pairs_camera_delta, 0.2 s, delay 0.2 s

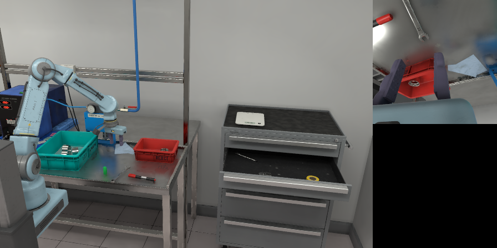R -368 88 1640, 1 93 38, -92 -14 38, 46. Base. Camera 899, 1 -94 -35

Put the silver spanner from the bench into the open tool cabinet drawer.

position x=+14 y=+84 z=-7 rotation rx=-1.5 ry=-4.4 rz=-1.1
